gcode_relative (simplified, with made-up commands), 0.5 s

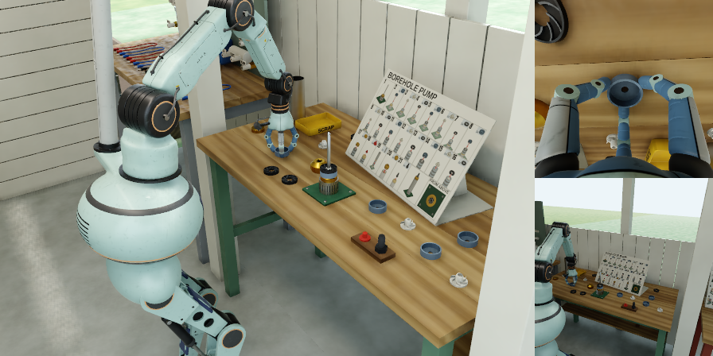R 479 185 21, 0 0 -100, 54 84 0, 46, tips 0 -29 146, 28 16 146, -28 16 146. Base. Camera -421 -1302 880, 43 76 -49, 86 -52 -6

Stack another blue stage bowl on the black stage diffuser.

G91 G1 X-3.4 Y-39.9 Z55.3 A0.0 B0.0 C0.0 S31.3
